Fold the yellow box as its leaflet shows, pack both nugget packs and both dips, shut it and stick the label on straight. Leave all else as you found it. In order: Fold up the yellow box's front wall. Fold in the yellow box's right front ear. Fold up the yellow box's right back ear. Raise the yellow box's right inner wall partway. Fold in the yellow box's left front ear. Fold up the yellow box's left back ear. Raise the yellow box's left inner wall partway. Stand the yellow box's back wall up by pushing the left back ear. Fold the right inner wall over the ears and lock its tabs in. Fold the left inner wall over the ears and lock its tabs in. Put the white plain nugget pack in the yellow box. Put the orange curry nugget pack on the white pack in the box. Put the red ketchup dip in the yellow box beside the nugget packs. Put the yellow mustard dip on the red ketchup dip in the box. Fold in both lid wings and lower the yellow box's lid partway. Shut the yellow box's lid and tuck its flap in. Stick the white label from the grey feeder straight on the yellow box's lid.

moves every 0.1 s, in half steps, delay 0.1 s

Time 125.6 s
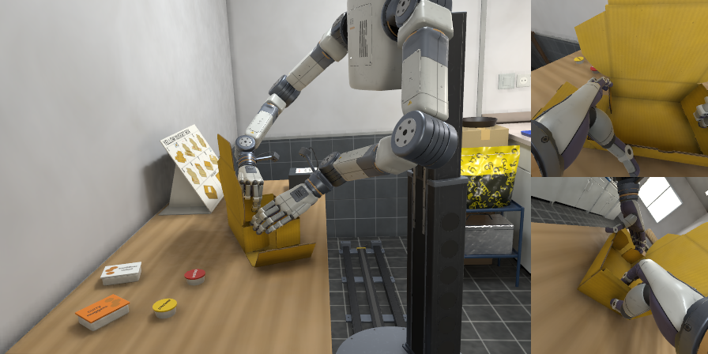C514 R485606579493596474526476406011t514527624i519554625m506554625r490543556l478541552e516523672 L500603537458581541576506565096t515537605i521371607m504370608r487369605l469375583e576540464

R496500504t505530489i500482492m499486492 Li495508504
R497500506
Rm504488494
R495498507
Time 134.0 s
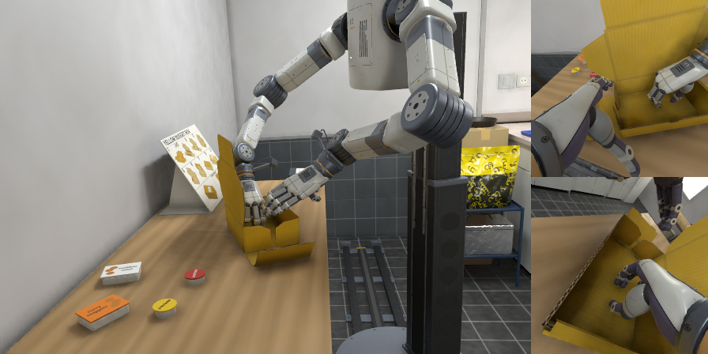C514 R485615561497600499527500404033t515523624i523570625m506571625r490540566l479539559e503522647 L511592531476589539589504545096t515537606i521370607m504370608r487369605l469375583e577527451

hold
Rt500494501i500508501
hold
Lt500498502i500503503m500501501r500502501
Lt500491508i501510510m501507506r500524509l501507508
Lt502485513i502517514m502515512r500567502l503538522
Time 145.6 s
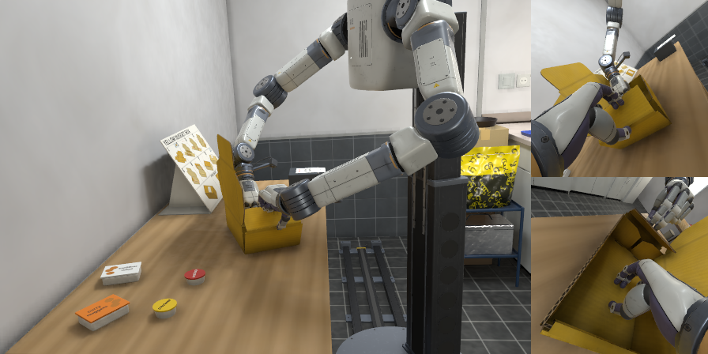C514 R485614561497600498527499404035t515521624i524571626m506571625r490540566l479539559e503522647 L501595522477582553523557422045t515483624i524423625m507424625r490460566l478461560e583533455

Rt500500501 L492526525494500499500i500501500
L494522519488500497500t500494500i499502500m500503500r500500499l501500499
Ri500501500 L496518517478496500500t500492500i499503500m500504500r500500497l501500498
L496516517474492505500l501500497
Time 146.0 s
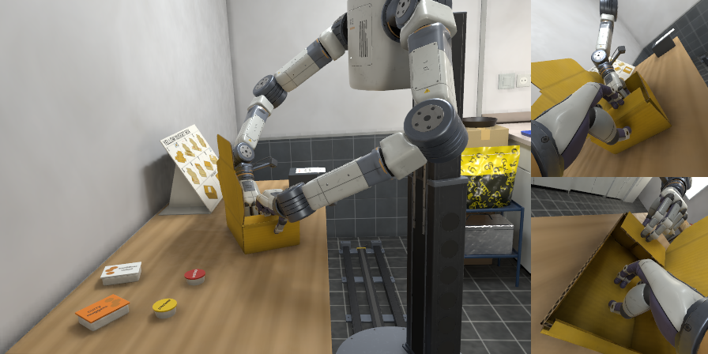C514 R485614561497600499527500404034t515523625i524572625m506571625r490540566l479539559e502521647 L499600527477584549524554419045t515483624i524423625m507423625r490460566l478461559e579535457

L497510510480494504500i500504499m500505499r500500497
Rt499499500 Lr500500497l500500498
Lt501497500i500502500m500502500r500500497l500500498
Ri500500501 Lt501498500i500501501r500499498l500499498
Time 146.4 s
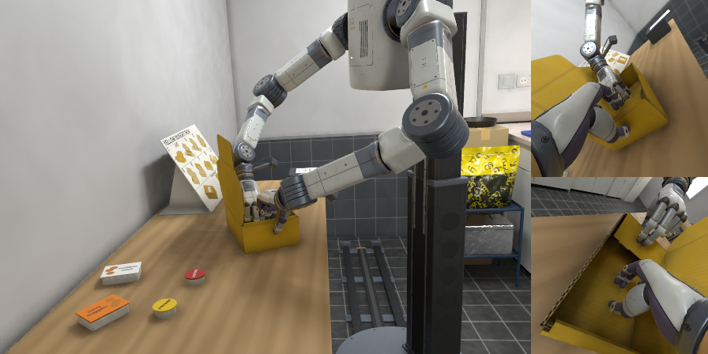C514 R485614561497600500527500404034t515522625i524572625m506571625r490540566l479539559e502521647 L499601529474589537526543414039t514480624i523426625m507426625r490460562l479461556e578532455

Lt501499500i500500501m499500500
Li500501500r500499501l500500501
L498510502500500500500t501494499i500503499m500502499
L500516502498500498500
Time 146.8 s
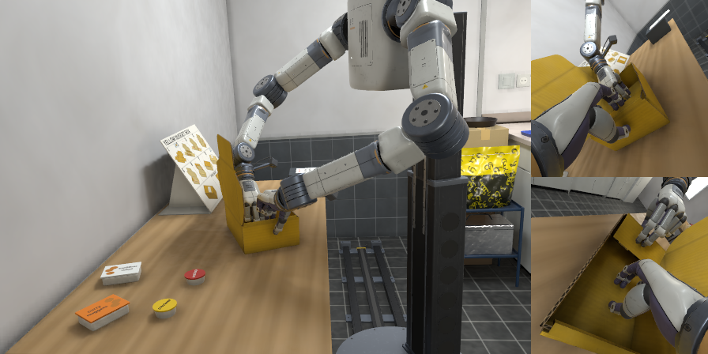C514 R485614561497600499527500404034t515522625i524571626m506571625r490540566l479539559e502521647 L499601529474589537526543414039t515480624i523425626m506426625r490459560l479460555e578532455

L500520500496500498500t501493499i500503499m500503499r500500501
Ri501501500 L500520500494500497500i500503500m500503500l500500501
L500518500492500497500
Rt500501499 L500516500490500497500
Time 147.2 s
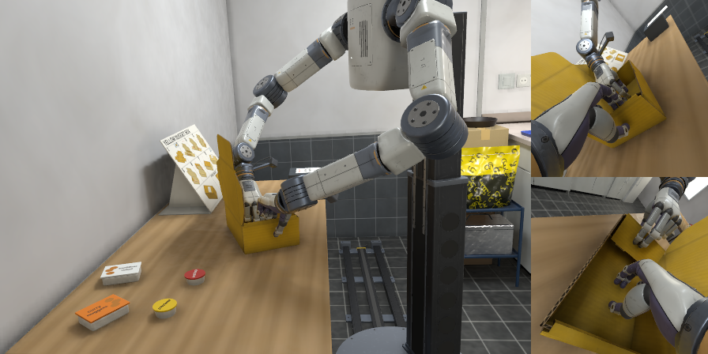C514 R485614561497600499527500404034t515522625i524571626m506571625r490540566l479539559e502522647 L499604528475591534526540412033t515477624i523428625m506429624r490459562l478460556e577532455

L498512500492500497500t501496500i500503500m500502500
L498510498494500497500t501495500m500503500
Li500503500
L500508498t501495499i500503499m500503499
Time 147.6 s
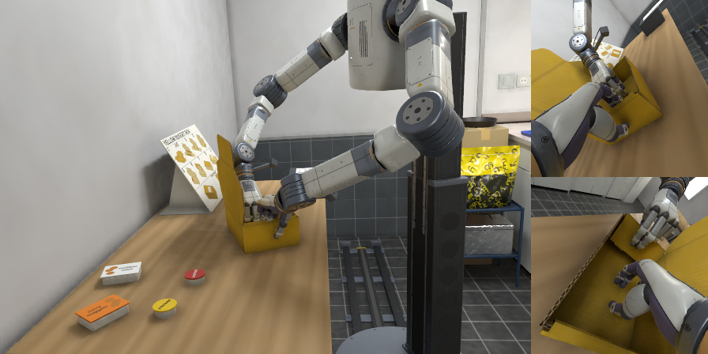C514 R485614561497600498527499404034t515522624i524571625m506571625r490540566l479539559e503522647 L499606528476593528527534410029t515475624i523430625m506430624r490459562l478460556e575531454

Lt501495499i500504499m500503499
Lt501495499
Rt499501501
Li500502500m500502500
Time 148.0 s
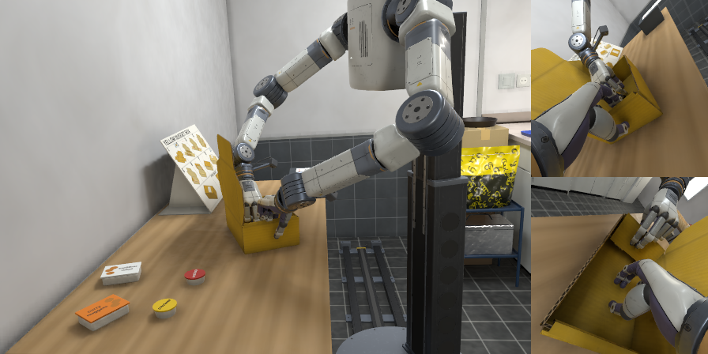C514 R485614561497600498527499404034t515522624i524571625m506571625r490540566l479539559e503522647 L499606528476593528527534410027t515474624i524432625m506432624r490459561l478460556e575531454

Ri499500500 L498508500500502498500
L498510502496502496500t501495499
L498514504489500495500m500502500e476486496
L498516504487500495500t501493499i500503500m500503500e471484495
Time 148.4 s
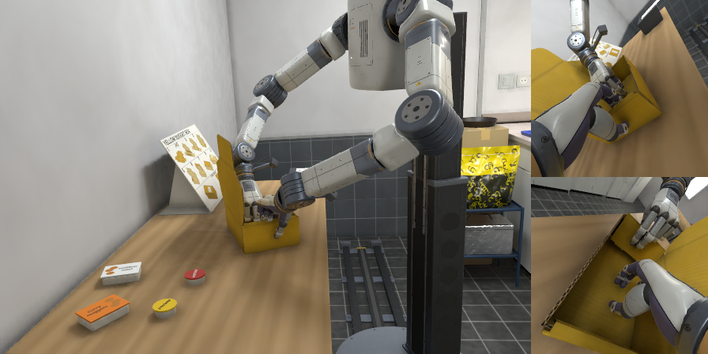C514 R485614561497600499527500404034t514523625i523572625m506571625r490540566l479539559e502521647 L499606528477594526527532409026t515473623i524432625m506433624r490459561l478460556e574530454

L498516504489500495500t501492499l501500499e476488498
Rt501500500i501500500 Lt501491498i499504499m500503499r500500501
Lt501489498i499504499m500504499
Ri501499500 Lt501488498i499504499m500504499
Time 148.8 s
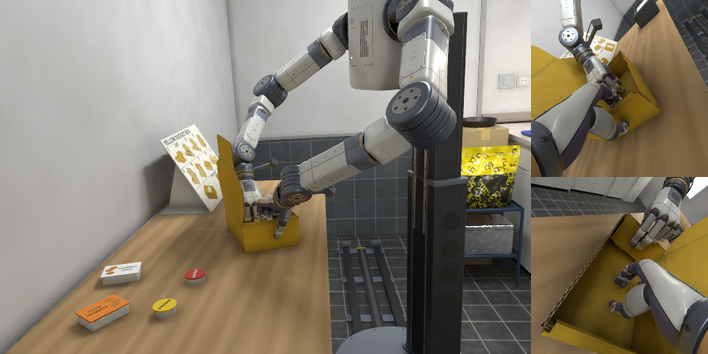C514 R485614561497600499527500404034t514523625i523572625m506571625r490540566l479539559e502521647 L499606528478596519528525407022t516472623i524434625m506435624r490459560l479460556e570526452

Lt501487497i500504499m499504499r500500501l500500499
Lt501486496i500505499m499504499
Ri500499501 Li498506500m497507501
hold
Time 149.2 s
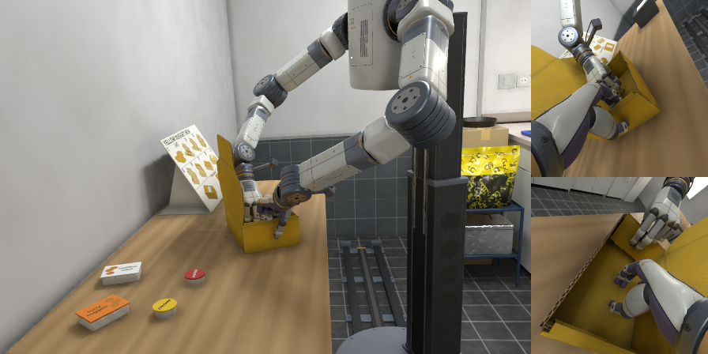C514 R485614561497600499527500404034t515522624i524572625m506571625r490540566l479539559e502521647 L499606528478596519528525407020t516471624i524435625m506436624r490458559l479460555e570526452

Lm498507501
Lm498507500
Li499503499m499508499
Lm500508498
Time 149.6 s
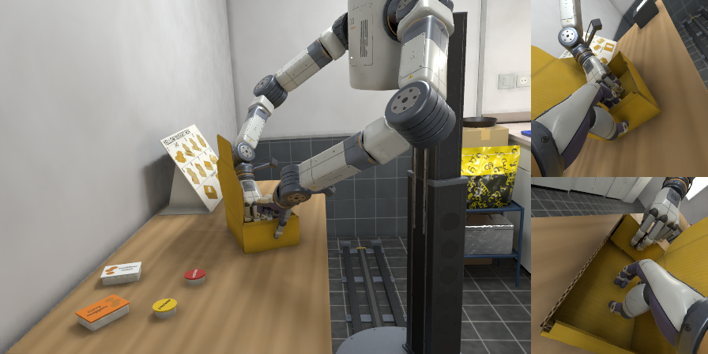C514 R485614561497600499527500404034t515522625i524571626m506571625r490540566l479539559e503522647 L499606528478596519527525407019t515471624i522437626m502438628r490458560l479460555e570526452

hold
Ri501500500
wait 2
L498510500502500498500t501490498i502505499m505510495r500502505l500501504
L500506498504500498500t502478493i501511496m504516491r500501503l500500502
L500504496506500499500t504468487i499516494m502521488r499500500l500499499
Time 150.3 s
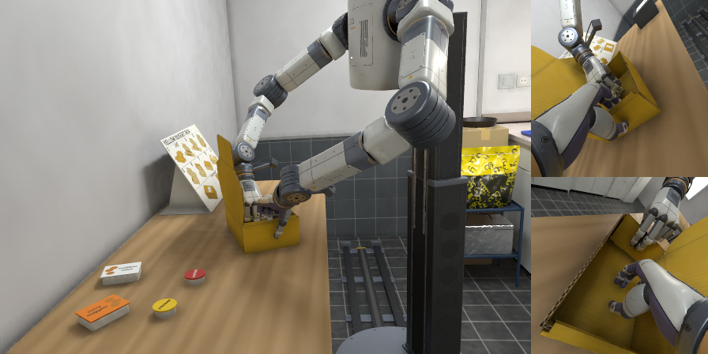C514 R485614561497600499527500404034t515522625i524571626m506571625r490540566l479539559e503522647 L499606528478596520527525407018t515472624i522438625m503439628r490459560l479461556e570526452

Rt501500500 L501502494508500499500i498514494m500520489r499499498l501499498
L501500492508500499500t504467487m502519491l501499498
L499500492t505468487i498513495m504518491r500499498l501499498
Ri499499500 L499500494504498500500t504470487m501519490r500499497
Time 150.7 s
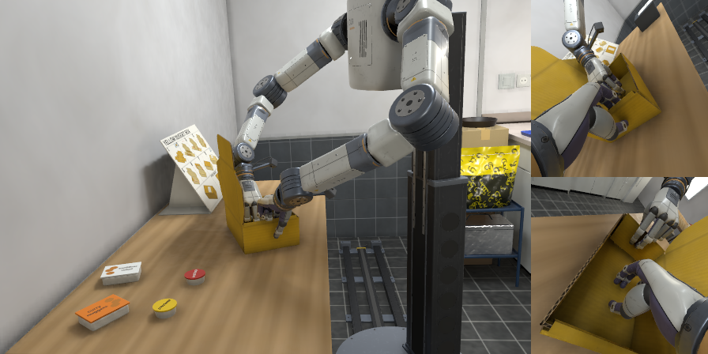C514 R485614561497600499527499404034t515523624i524572626m506571625r490540566l479539559e502521647 L500606527478595523527529408014t515469623i523440625m504440627r490458559l479460555e572528453

Li498515494m499521489l500500498
hold
L500498498502500500500t505472488r500500498l500500498
hold
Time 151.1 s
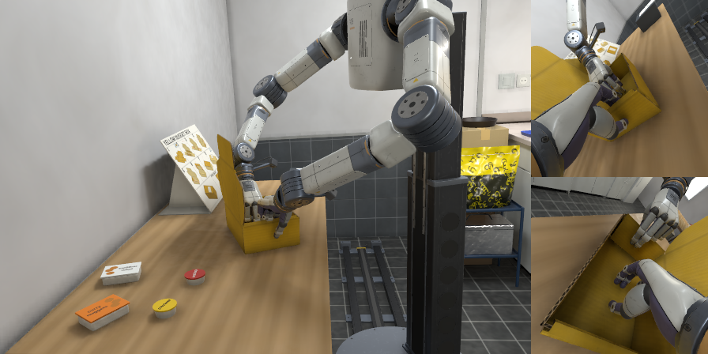C514 R485614561497600499527499404034t515522624i524571626m506571625r490540566l479539559e502522647 L499606527477594524527530409012t516467623i523440625m510441627r490457557l478459553e573528453

Ri500499499 Lm494520489l500499499
L502500498
L500504498504500500500
Rt500499500 L500508496
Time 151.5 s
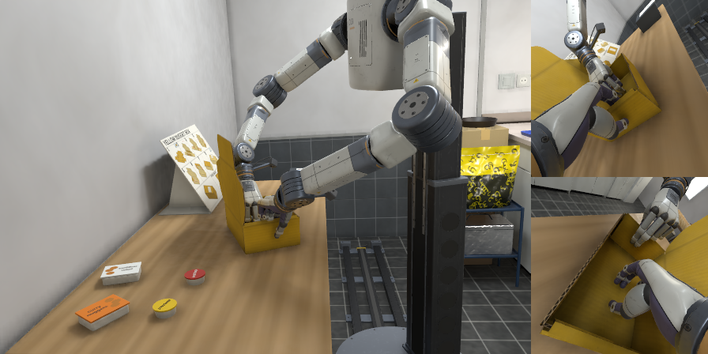C514 R485615561497600499527500404033t515523624i524571625m506571625r490540566l479539559e502521647 L500606527477594524527530409011t517467623i523441624m509441627r490457555l478458551e573528453

L500510496t505472488i498513495
Ri499500501 L500514498496500496500
L500516498491500495500
L498518498489500493500
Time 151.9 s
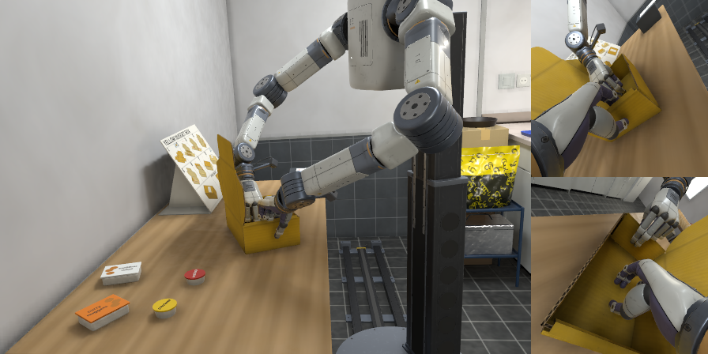C514 R485615561497600499527500404033t515523624i524571625m506571625r490540566l479539559e502521647 L500606527477594524527530409011t517467623i524441624m509442626r490457555l478458551e573529453

Ri500501501 L498520500489500487500
Rt501499501 L498522500486502483500t505472487i498511495
Ri501502501 L498526500484502479500t502473488m497516491
L498526498486500481500e459486508
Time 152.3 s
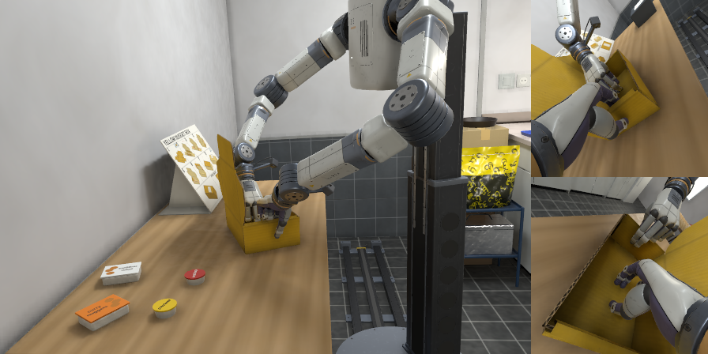C514 R486614561497600499527500404033t514523624i523570625m506571625r490540566l479539559e503522647 L500607527482597516527520406006t517466623i523444623m508445625r490457554l478458551e567525452

hold
hold
Ri501503500 Lm496512493
Rt501498500
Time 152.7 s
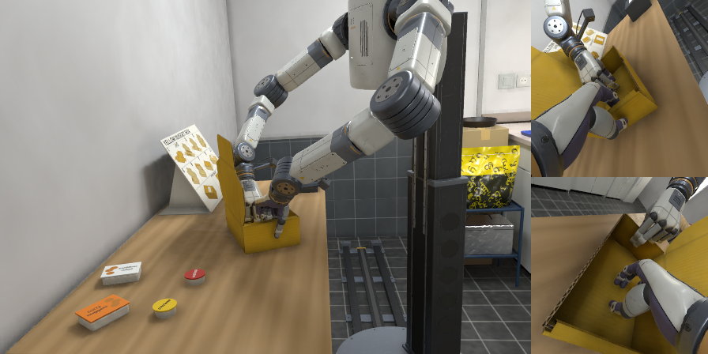C514 R485614561497600499527500404032t515523624i523570625m506571625r490540566l479539559e503522647 L500607527486599509528513405004t516465622i523446622m509447624r490457553l478458551e562521452

L498526496t502477490i499505498m497511493
Ri501502501 L499528494t502481493i499503499m499509494
Ri501502501 L499532494499498492500t501485495i499501500m500507496
Rt501497501 L499536494t501487496i500501500m500506497
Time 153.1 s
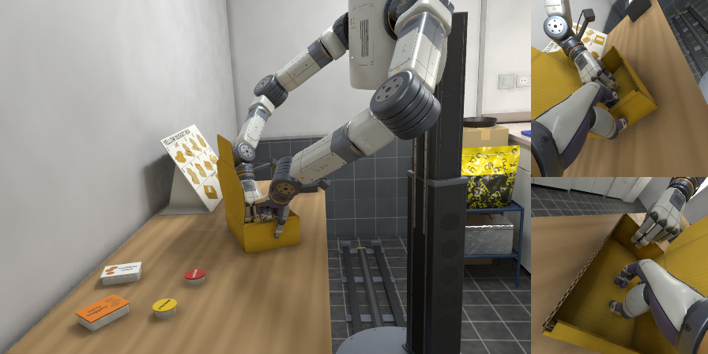C514 R485614562496600499527500404033t515523624i524571625m506571625r490540566l479539559e503522647 L500607527486599509527513405004t516465622i523446623m505447624r490457553l478458551e562522452

Rt501498501 L499540494501498492500t501489497i501500500m500506497
L499542494t501490497m500505497
L499542494t501491497i500499500
Rt502497500 L499542494
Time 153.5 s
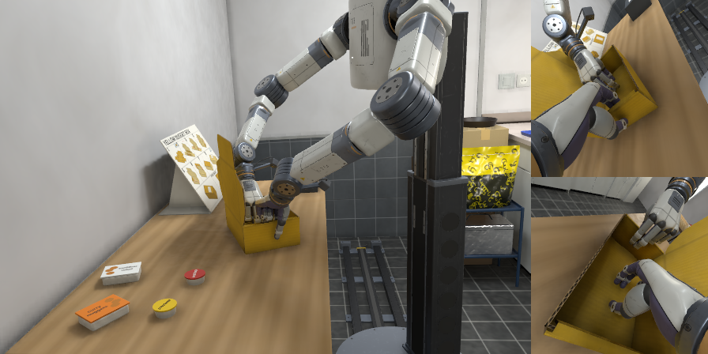C514 R486614562496600499527500404033t514523625i524571626m506571625r490540566l479539559e503522647 L500608527486599509528513405006t516466623i523445623m506446625r490457553l478458551e562522452

Lt500491498m499504498
L501540492t500491498
Li500499500
Lt500491498m500503498
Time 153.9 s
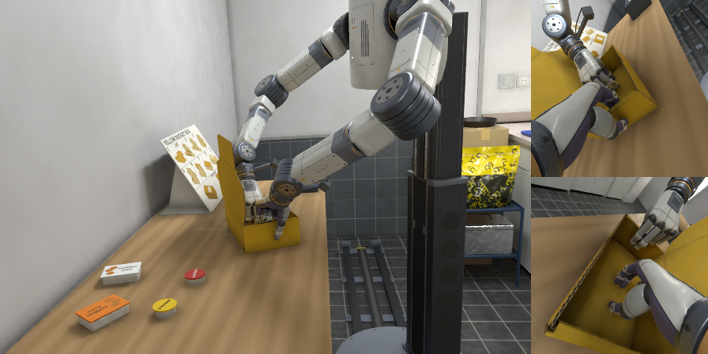C514 R486614562497600498527499404035t515521624i524571626m506571625r490540566l479539559e503522647 L500608527485598509528513405007t516468623i523444623m506447624r490457553l478458551e562522452

Rt501499500
Rt501500500
L501536492t500496499m500502499r500500501
L499528494t500500499m499500500r500500501
L498520496t500502500i500498500m500498500r500500501
Rt501501500 L500510496t500504500i500496500m500496500r500500501
